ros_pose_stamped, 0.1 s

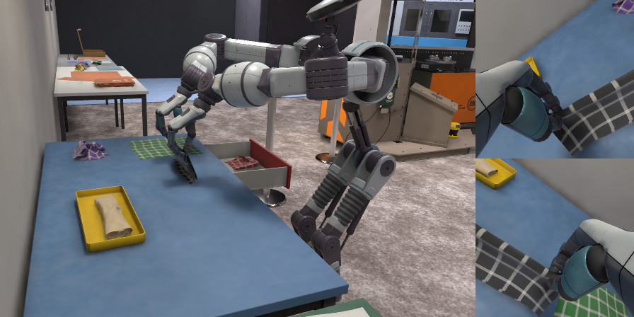R 749 -125 972, -6 -1 -100, 100 1 -6, 0, tips 21 51 151, 28 69 154, 5 64 152. L 751 96 972, -7 1 -100, -100 -1 7, 0, tips 24 -54 151, 31 -72 154, 6 -68 152. Base. Camera 1093 1460 1433, -36 -88 -33, -93 36 4
right_pose: {position: {x: 0.7491, y: -0.1247, z: 0.9724}, orientation: {x: -0.704, y: -0.710, z: 0.024, w: 0.015}}
right_gripper: {position: 0.0000}
right_thumb: {thumb_x: 0.0207, thumb_y: 0.0513, thumb_z: 0.1515}
right_index: {index_x: 0.0278, index_y: 0.0685, index_z: 0.1538}
right_middle: {middle_x: 0.0053, middle_y: 0.0637, middle_z: 0.1520}
left_pose: {position: {x: 0.7508, y: 0.0959, z: 0.9716}, orientation: {x: 0.710, y: -0.703, z: -0.025, w: 0.021}}
left_gripper: {position: 0.0000}
left_thumb: {thumb_x: 0.0236, thumb_y: -0.0538, thumb_z: 0.1507}
left_index: {index_x: 0.0311, index_y: -0.0721, index_z: 0.1544}
left_middle: {middle_x: 0.0063, middle_y: -0.0681, middle_z: 0.1523}
base: {forward: 0.0000, left: 0.0000, turn_left: 0.000}

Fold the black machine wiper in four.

right_pose: {position: {x: 0.7500, y: -0.1245, z: 0.9709}, orientation: {x: -0.704, y: -0.710, z: 0.028, w: 0.018}}
right_thumb: {thumb_x: 0.0251, thumb_y: 0.0772, thumb_z: 0.1396}
right_index: {index_x: 0.0286, index_y: 0.0493, index_z: 0.1458}
right_middle: {middle_x: 0.0060, middle_y: 0.0585, middle_z: 0.1493}
left_pose: {position: {x: 0.7521, y: 0.0960, z: 0.9701}, orientation: {x: 0.710, y: -0.703, z: -0.030, w: 0.023}}
left_thumb: {thumb_x: 0.0249, thumb_y: -0.0760, thumb_z: 0.1408}
left_index: {index_x: 0.0294, index_y: -0.0522, index_z: 0.1463}
left_middle: {middle_x: 0.0061, middle_y: -0.0633, middle_z: 0.1500}
base: {forward: 0.0001, left: 0.0000, turn_left: 0.000}
